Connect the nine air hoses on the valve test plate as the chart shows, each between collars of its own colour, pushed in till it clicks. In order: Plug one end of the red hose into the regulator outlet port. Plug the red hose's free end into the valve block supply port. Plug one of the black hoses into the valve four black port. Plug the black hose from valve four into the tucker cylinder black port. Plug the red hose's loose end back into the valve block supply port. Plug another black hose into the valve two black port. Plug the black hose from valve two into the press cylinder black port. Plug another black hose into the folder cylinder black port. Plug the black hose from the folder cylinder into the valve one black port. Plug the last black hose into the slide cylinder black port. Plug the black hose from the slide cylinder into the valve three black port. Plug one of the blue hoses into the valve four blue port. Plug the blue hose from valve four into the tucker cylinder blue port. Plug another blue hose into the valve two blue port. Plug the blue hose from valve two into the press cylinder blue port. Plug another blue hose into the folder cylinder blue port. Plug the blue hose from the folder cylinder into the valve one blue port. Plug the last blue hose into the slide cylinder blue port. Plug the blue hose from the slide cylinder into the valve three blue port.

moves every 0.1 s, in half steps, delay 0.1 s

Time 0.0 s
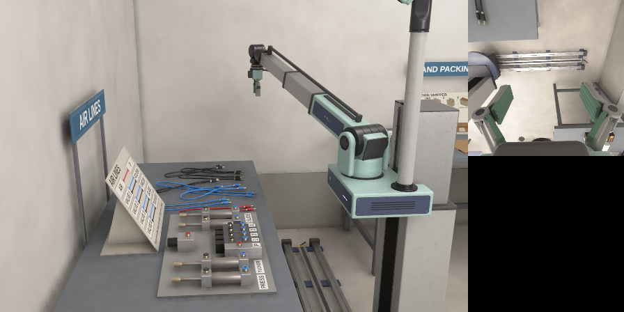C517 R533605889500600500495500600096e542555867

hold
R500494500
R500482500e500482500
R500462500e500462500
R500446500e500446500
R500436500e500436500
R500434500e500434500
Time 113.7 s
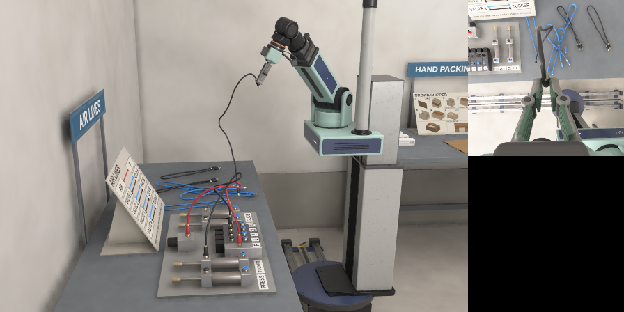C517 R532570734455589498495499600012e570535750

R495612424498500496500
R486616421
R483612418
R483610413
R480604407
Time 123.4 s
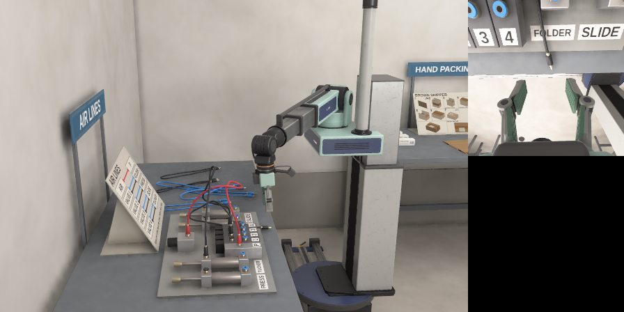C517 R530670658512599501490500599044e535612678

R496544507506478462500
R496542507507478460500
R496542507510478460500
R496542507510480463500
R494542503508486474500
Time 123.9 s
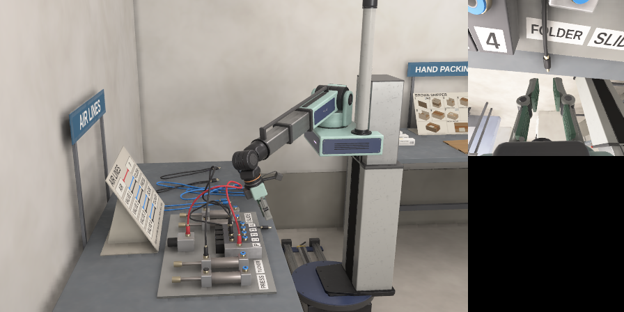C517 R529679659539591510474500597022e520625673

R492540500
R493530499
R494522500
hold
hold
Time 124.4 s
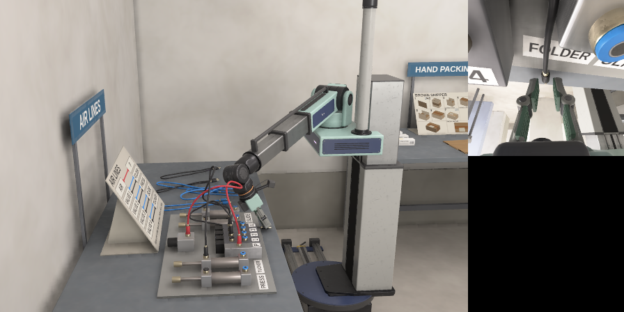C517 R528687659546587515470500595022e516632671

hold
R500500500500500500478
hold
hold
hold
hold
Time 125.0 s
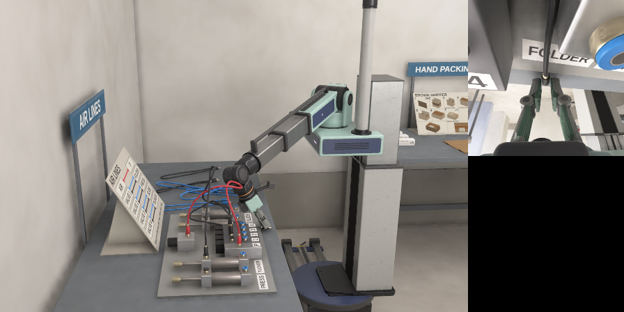C517 R528687659546587515470500595012e516632671

hold
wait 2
R508474500
R518446501499500501500
R533410500
R544392503497502506500
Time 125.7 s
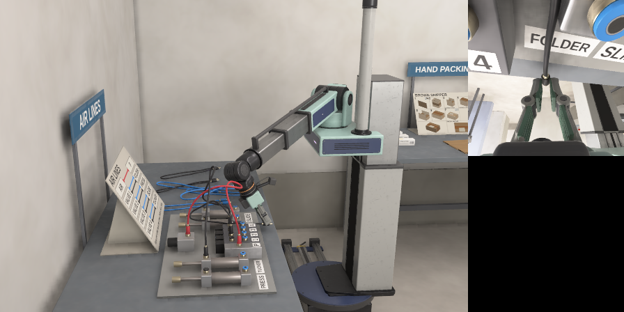C517 R530679659546588514470500595011e519625671

R557384501496502513500
R565388498495504520500
R566402485491504530500
R560418469490506537500
R539432441488506541500
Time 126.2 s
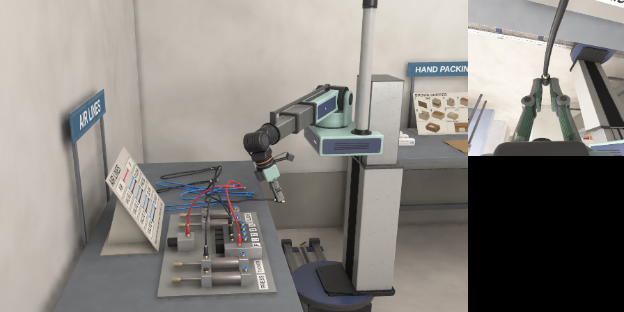C517 R543657657531595509472500596011e538602674

R516438413488506541500
R490446391490504540500
R471456379490504537500
R459468374490504537500
R455480373490504537500
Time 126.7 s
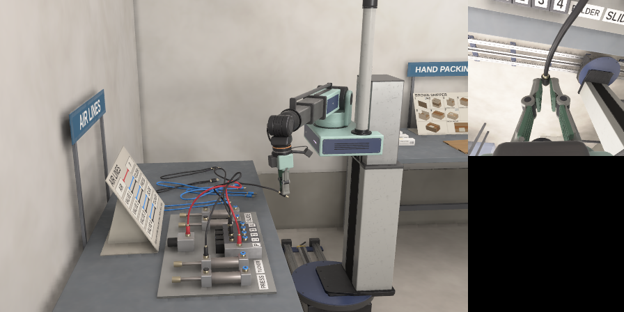C517 R542645636503600501476500597011e550590658

R454490371490504540500
R452494370490506543500
R452496370490506543500
R452496370491504541500
R450498373491504541500
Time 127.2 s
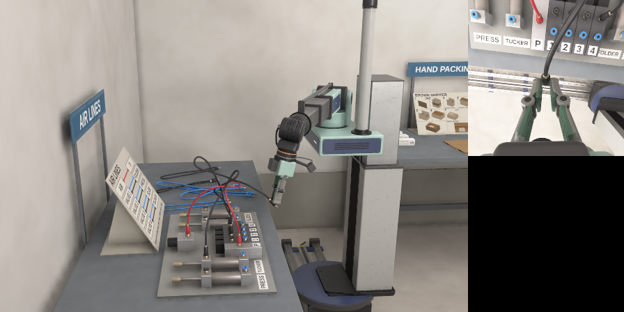C517 R532644608473596495480500598011e555590635

R445498374493504540500
R436500379491504538500
R424502385493502537500
R413512396493500534500
R404522407495500531500
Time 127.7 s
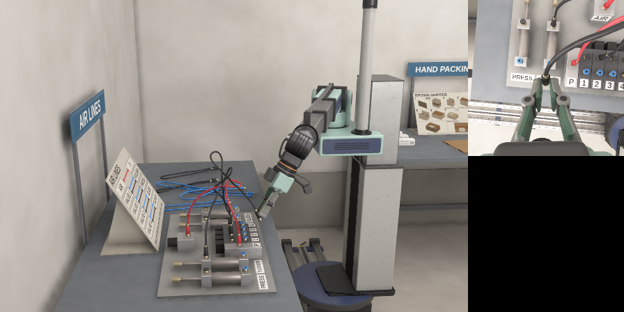C517 R517644582448585491482500598011e555596611

R397536422495498528500
R392550434495498526500
R395564448495498523500
R400578458496498519500
R411582466498498514500
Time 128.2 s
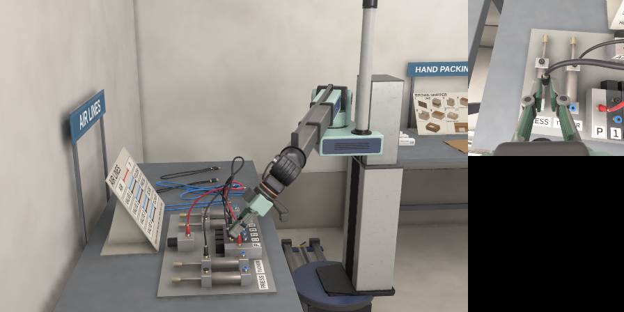C517 R495655568433574488482500598011e542611599

R423580474498498511500
R437566482
R453554489
R473530494
R487516499
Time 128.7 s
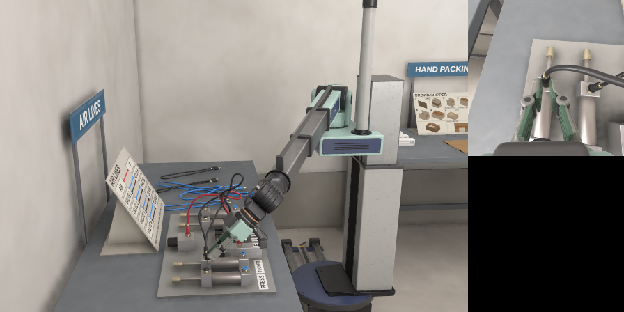C517 R483668564430570486481500598011e532625595

hold
hold
hold
R501506499500500503500
R501510499500500506500
R501514499
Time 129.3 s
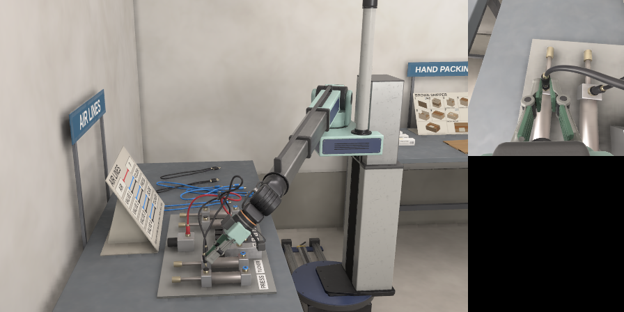C517 R482670564429569486481500598011e532627595

R500514500
R500514500
R500514500
hold
R500508500
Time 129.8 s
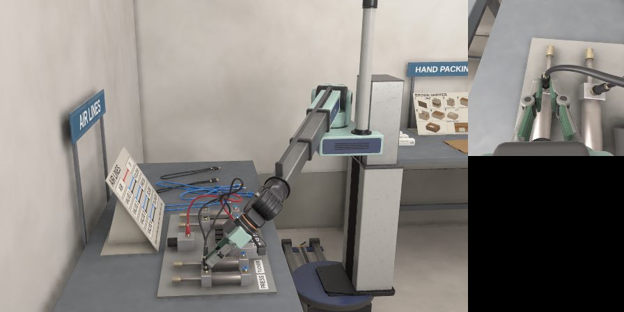C517 R482672564428568486481500598011e533630595

hold
hold
R500514500
R500522500
R500526500
R499528499
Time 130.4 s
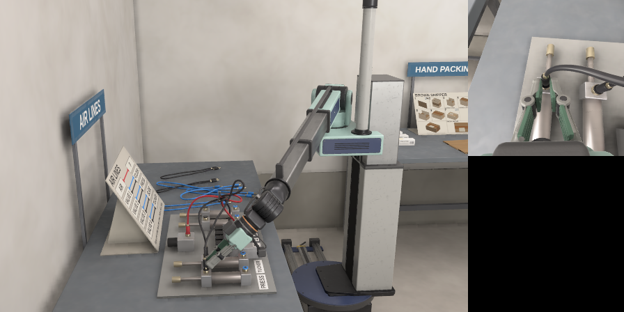C517 R483673564427567486481500598011e533631595

R499530499
R499530499
R499530499
R496522499
R496508499
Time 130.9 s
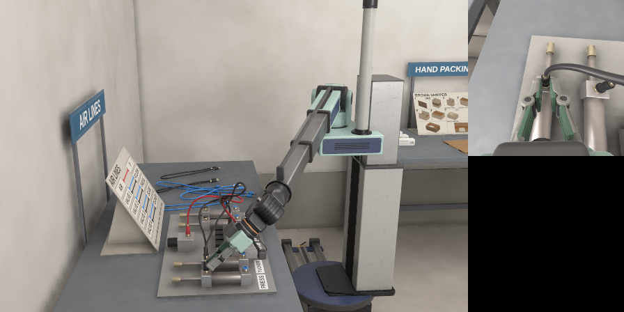C517 R483674564427567486481500598011e533633595

R496498499
R497496500
hold
R497496500
hold
hold
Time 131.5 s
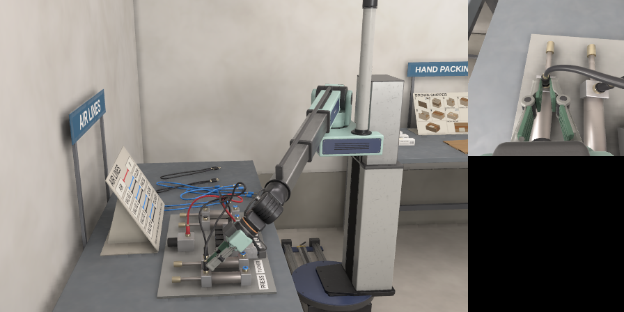C517 R483674564428568486481500598011e533632595

R497498500
R497500500499500501515
R497500500499500501513
hold
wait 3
R503498500
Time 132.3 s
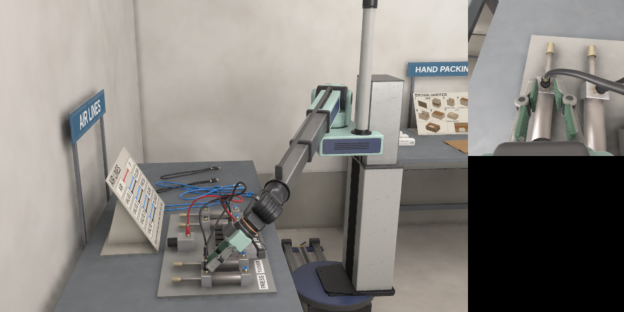C517 R482674564428568486481500598025e532632595

R521484501
R547466503500502500500
R581450502500506500500
R605444500500510503500
R619448505501512501500
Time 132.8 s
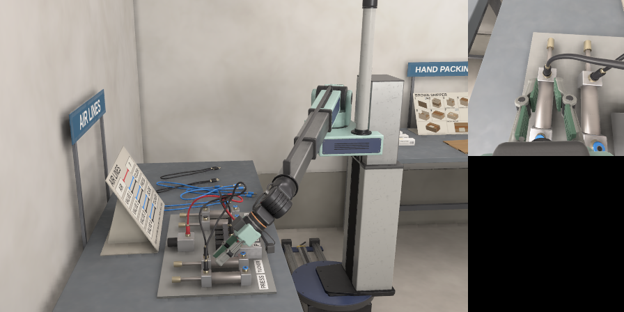C517 R496666564427567488484500599025e543626595

R624456520500514500500
R617466545501512496500
R610472567501508493500
R593480591501504490500
R578488609501502487500
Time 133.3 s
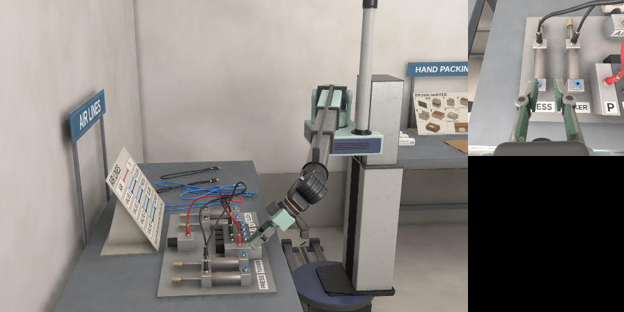C517 R518660574429570493491500600025e565618602

R562494621501498484500
R549498629502496483500
R538500632502494480500
R528502634502494480500
R518502635504494479500
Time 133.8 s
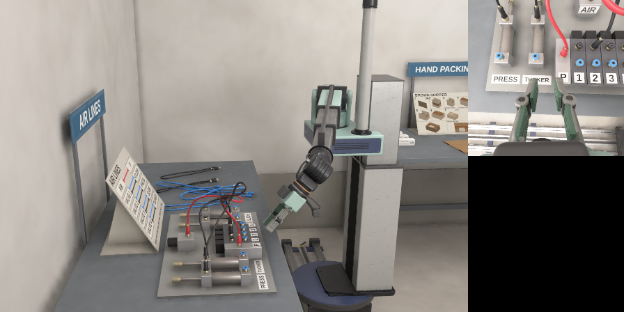C517 R528659602438578492488500599025e570612630

R510502636504494479500
R503500637504494479500
R496500636504494479500
R489500638504494479500
R481500636504494479500
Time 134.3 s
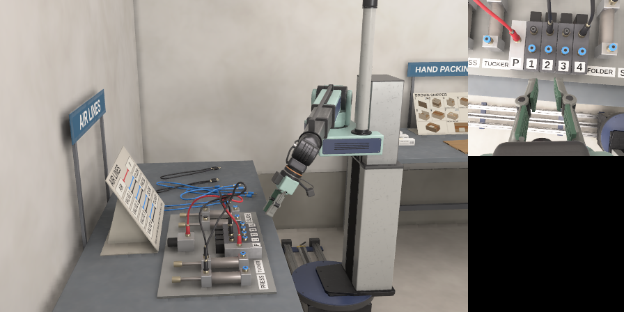C517 R528659634453588491483500598025e565608659

R477500635504494479500
R473500634504494479500
R469502633506494479500
R466502633506494479500
R461504631506494479500
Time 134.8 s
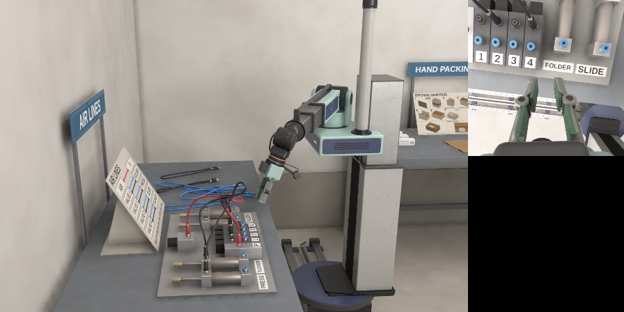C517 R523659660466594492478500598025e553605686

R460504630505494477500
R459504631506496479500
R459504631506496479500
R457504630505494480500
R457506630506494479500
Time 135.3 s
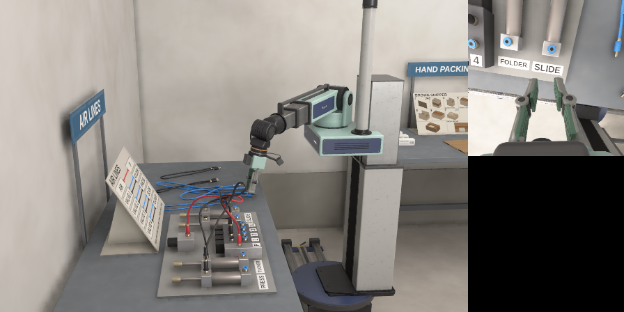C517 R513660690483598495474500596025e539603710

R457506630506494479500
R457508630506494479500
R457508630506494479500
R457510630508494480500
R457510630508494480500
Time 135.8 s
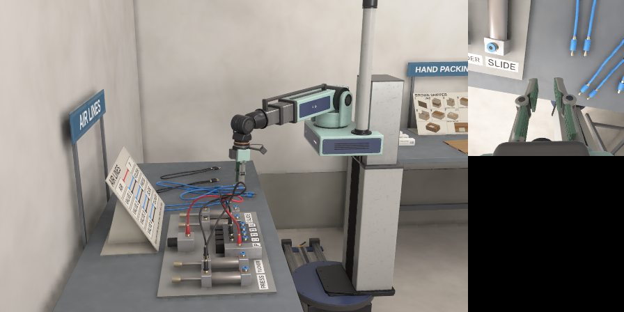C517 R503662718499600499469501595025e525604732

R460512630508494480500
R460512630508494480500
R457512630509494479500
R457512630509492479500
R456512629509492479500
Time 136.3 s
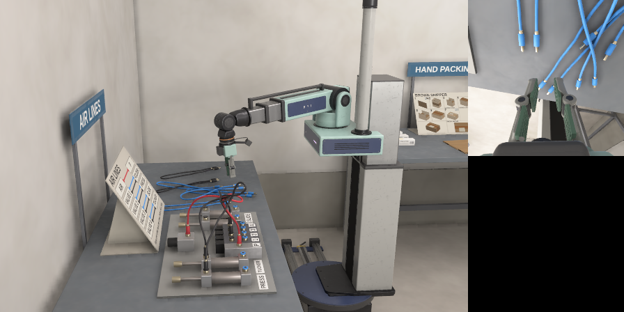C517 R495664743513599504465501594025e510606753

R457512630509494479500
R457514630511494480500
R457514630511494480500
R457516630511494480500
R456514629511494480500
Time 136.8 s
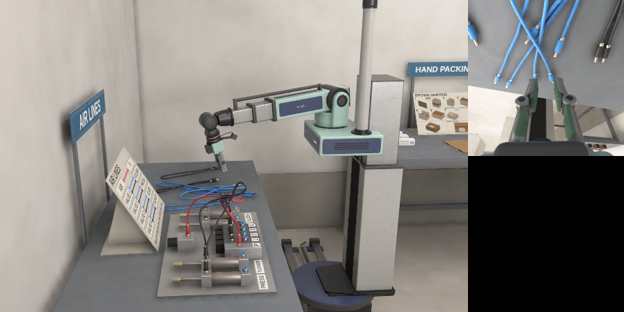C517 R486667771528595511461501592025e494610772

R456516629511492480500
R456516629511492480500
R457518630511492480500
R457518630512494478500
R457518630512494478500
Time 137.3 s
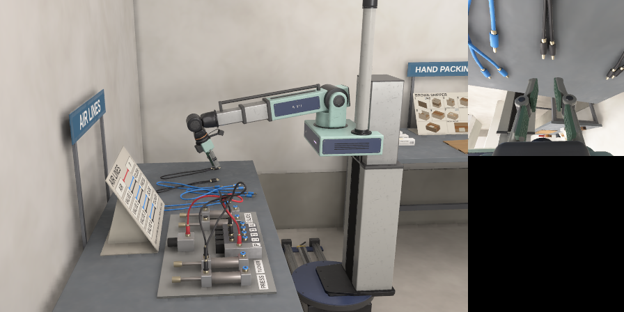C517 R476671799541589519456501590025e477617791

R459520631512494478500
R460522630512492478500
R465524621514494480500
R472526608514494480500
R484530584511496483500
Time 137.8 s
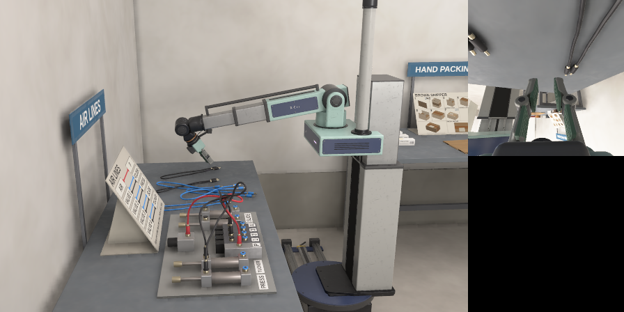C517 R468676826554579528453501588025e462626809

R495532558508496486500
R501522531505498491500
R500510514504498496500
hold
R500502500
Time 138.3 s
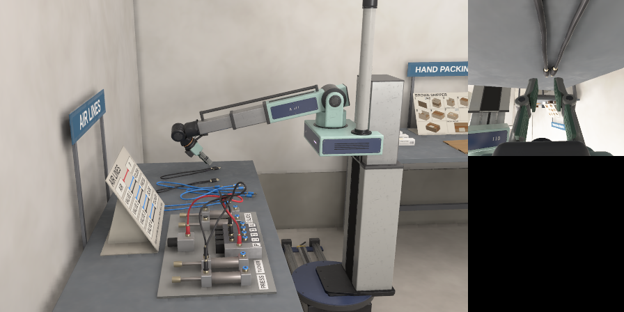C517 R468680834559574532451500587025e459632814

hold
hold
R500500500
R500500500501500501485
R506504503509500505500
R511510502519500509500
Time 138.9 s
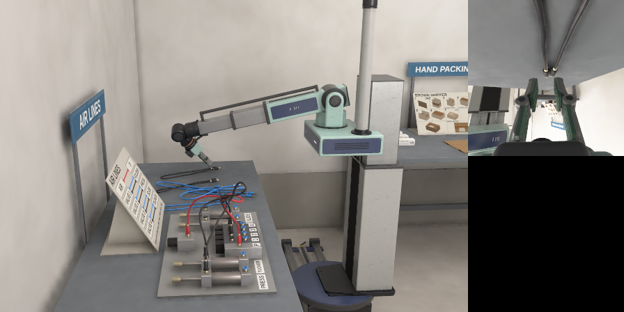C517 R468680834557574534451497587020e459632814

R516514504526500511500
R516514504529500513500
R516514504529500513500
R516514504526500513500
R513516504519500509500
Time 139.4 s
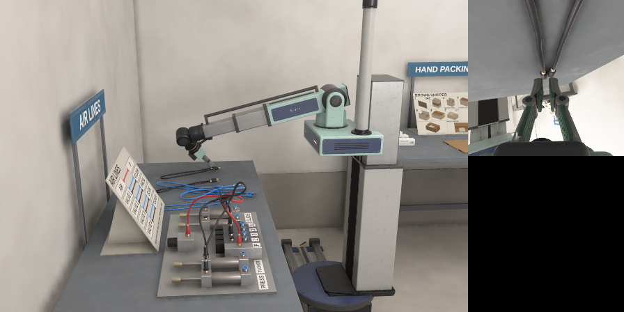C517 R471683834551571548453477585009e466636807

R506518503
R503522500
R500522500
R500518500
R499510499
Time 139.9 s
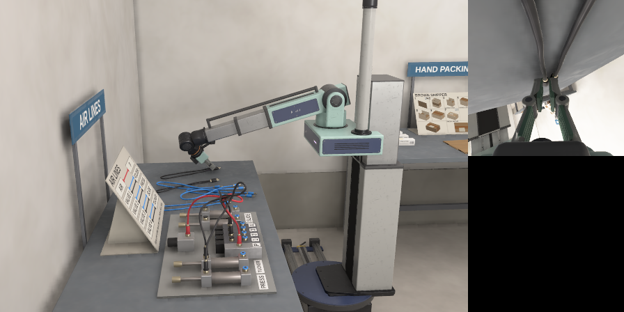C517 R472688835550570551453472584009e468640806

R503504494
R505500489
R509500484
R509500481499500499516
R507500490487500493500
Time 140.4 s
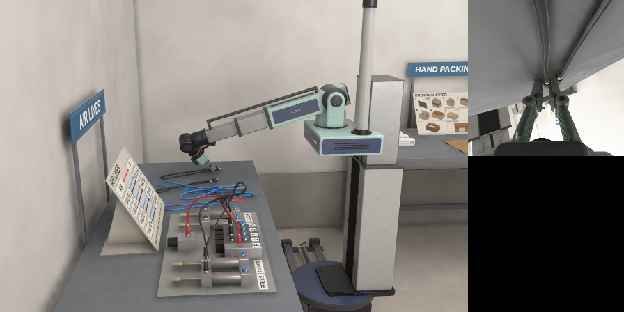C517 R473688832550570551453473584010e469640804

R501500499473500485500
R496502507461500480500
R493500510461500477500
R495498509473500485500
R496498507486500492500
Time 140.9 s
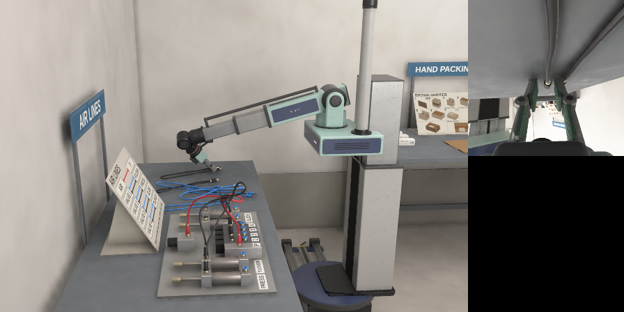C517 R473688833559573535451498587025e463639813

R499496504
R500492503
R509482503
R513476504
R513478504
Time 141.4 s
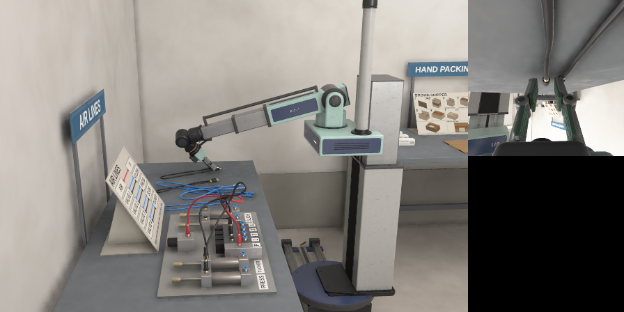C517 R474685834559573533451500587025e464637814

hold
hold
hold
R514500508501506499491
R523500513501510499500
R523504513501510499500
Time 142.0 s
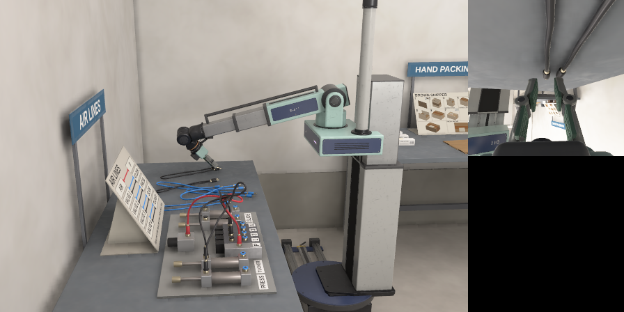C517 R475684835560573533452500588022e466636816

R512508508
R503516503
R500522500
R500520500
R500516500
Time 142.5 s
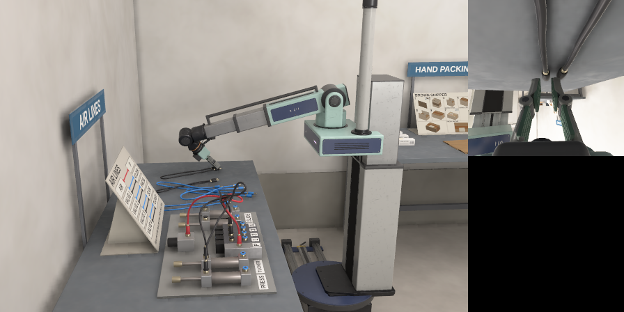C517 R478687836562572531456500590016e467639817

hold
hold
R500502500
R500502500500500500484
hold
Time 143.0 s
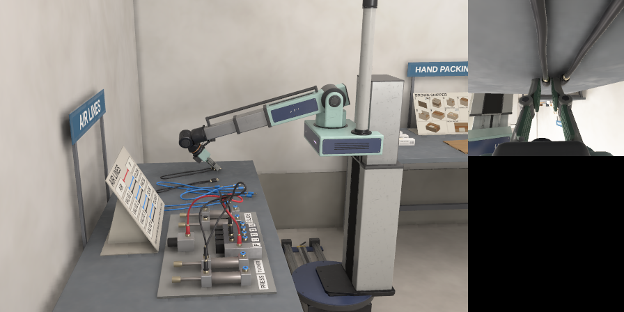C517 R478688836562572531455500590016e467640817

R500500500
hold
hold
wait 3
R500474500497500506500
R500446497493502513500
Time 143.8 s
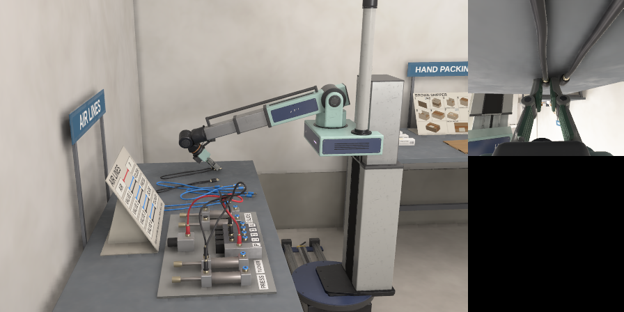C517 R478687836561573531455500590011e467639817

R500410494489504520500
R501388493487506526500
R501374490487506529500
R502370489487508529500
R502370486487510529500
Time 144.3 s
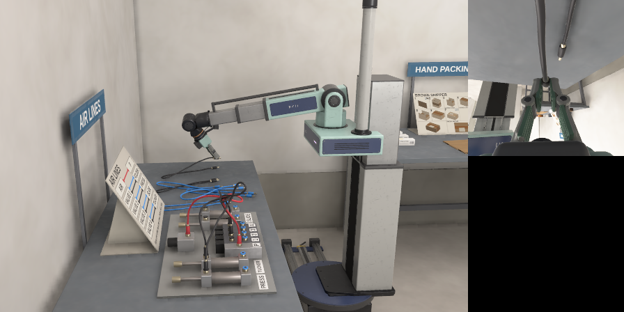C517 R477667835549584523458500591011e475613820

R502370483487512529500
R502370483488514530500
R504370481490514529500
R502370483491514530500
R501370482491514530500
